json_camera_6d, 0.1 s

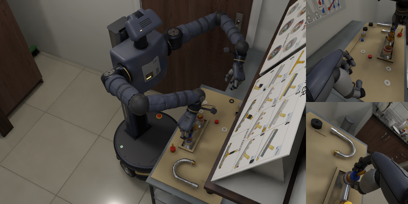R 182 169 1726, 8 64 76, -61 64 -47, 21, tips 16 27 124, 24 63 125, 6 64 125, -10 43 56, -22 42 51. L 411 -90 1865, -42 67 61, -26 -74 62, 25, tips 16 -19 106, 16 -75 108, 6 -43 74, -10 -40 66, -21 -39 59. Base. Camera 1556, -7 -63 -77
{"right": {"position": [0.182, 0.169, 1.726], "rotation": [0.790, 0.423, -0.443, -0.607, 0.639, -0.473], "gripper": 0.021, "thumb": [0.016, 0.027, 0.124], "index": [0.024, 0.063, 0.125], "middle": [0.006, 0.064, 0.125], "ring": [-0.010, 0.043, 0.056], "little": [-0.022, 0.042, 0.051]}, "left": {"position": [0.411, -0.090, 1.865], "rotation": [-0.868, -0.102, -0.487, -0.263, -0.736, 0.623], "gripper": 0.025, "thumb": [0.016, -0.019, 0.106], "index": [0.016, -0.075, 0.108], "middle": [0.006, -0.043, 0.074], "ring": [-0.010, -0.040, 0.066], "little": [-0.021, -0.039, 0.059]}, "base": [0.000, 0.000, 0.000]}

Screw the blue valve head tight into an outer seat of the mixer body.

{"right": {"position": [0.181, 0.169, 1.727], "rotation": [0.627, 0.561, -0.541, -0.775, 0.519, -0.361], "gripper": 0.007, "thumb": [0.016, 0.030, 0.124], "index": [0.024, 0.062, 0.125], "middle": [0.006, 0.063, 0.125], "ring": [-0.010, 0.043, 0.056], "little": [-0.021, 0.042, 0.050]}, "left": {"position": [0.410, -0.090, 1.865], "rotation": [-0.868, -0.101, -0.487, -0.263, -0.737, 0.623], "gripper": 0.025, "thumb": [0.016, -0.019, 0.106], "index": [0.016, -0.075, 0.108], "middle": [0.006, -0.043, 0.074], "ring": [-0.010, -0.040, 0.066], "little": [-0.021, -0.039, 0.059]}, "base": [0.000, 0.000, 0.000]}
